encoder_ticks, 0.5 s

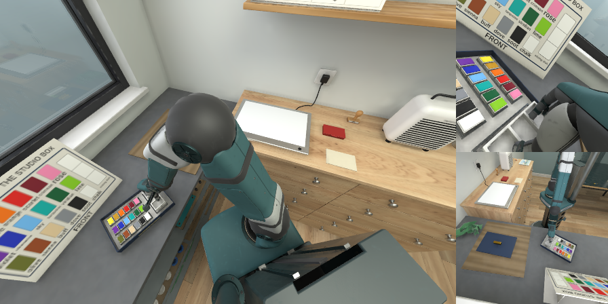R joints -49 22 131 -10 11, 356 369 45, -8 8 -99, 76 65 -1, 26, tips 15 18 125, 15 74 125, 6 44 63. Torso joints 568. Base. Camera 8 146 710, 54 -22 -81, -37 -93 0
1494,2300,3540,1930,2169,26,15,18,125,15,74,125,6,44,63,568,0,0,2048

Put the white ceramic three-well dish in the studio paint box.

1490,2316,3535,1924,2175,12,16,28,123,16,64,124,6,45,64,568,0,0,2048
